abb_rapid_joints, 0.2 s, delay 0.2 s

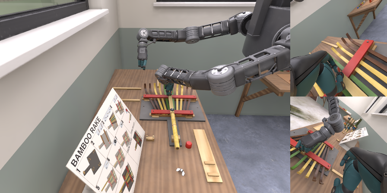R joints 68 20 -52 46 89 -84 -73, 665 -152 180, 0 0 -100, 0 100 0, 25, tips 16 19 106, 16 75 108, 6 43 74, -10 40 66. L joints 66 14 -89 67 107 -61 -72, 496 -54 43, -1 -1 -100, 40 92 -1, 4, tips 21 -34 106, 18 -62 108, 6 -45 64, -10 -42 57. Torso joints 398. Base. Camera 621 937 650, 3 -84 -54, -100 -4 0
T_ROB_R: MoveAbsJ [68.1,20.0,-51.9,46.0,89.5,-84.4,-72.6], vmax, fine, tool0;
T_ROB_R: g_MoveTo 24.6;
T_ROB_R: Set_thumb [15.9,19.3,106.5];
T_ROB_R: Set_index [16.3,74.7,108.0];
T_ROB_R: Set_middle [6.4,43.2,74.5];
T_ROB_R: Set_ring [-10.2,40.1,66.0];
T_ROB_L: MoveAbsJ [66.0,14.2,-89.0,67.0,106.9,-60.8,-72.4], vmax, fine, tool0;
T_ROB_L: g_MoveTo 4.2;
T_ROB_L: Set_thumb [20.8,-34.3,105.7];
T_ROB_L: Set_index [17.8,-62.5,107.8];
T_ROB_L: Set_middle [6.2,-44.5,64.5];
T_ROB_L: Set_ring [-9.9,-42.3,57.3];
Set_torso [397.6];
Set_base [0.0,0.0,0.0];

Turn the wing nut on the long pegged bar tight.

T_ROB_R: MoveAbsJ [68.0,20.0,-51.9,46.1,89.5,-84.3,-72.6], vmax, fine, tool0;
T_ROB_R: g_MoveTo 24.8;
T_ROB_R: Set_thumb [15.9,19.1,106.4];
T_ROB_R: Set_middle [6.4,43.2,74.6];
T_ROB_R: Set_ring [-10.2,40.1,66.1];
T_ROB_L: MoveAbsJ [68.0,-4.7,-89.6,38.2,108.8,-89.6,-115.6], vmax, fine, tool0;
T_ROB_L: g_MoveTo 0.0;
T_ROB_L: Set_thumb [18.1,-36.6,104.8];
T_ROB_L: Set_index [18.7,-58.6,105.9];
T_ROB_L: Set_middle [6.2,-44.8,65.3];
T_ROB_L: Set_ring [-9.9,-42.3,58.2];
Set_base [0.2,0.0,0.0];
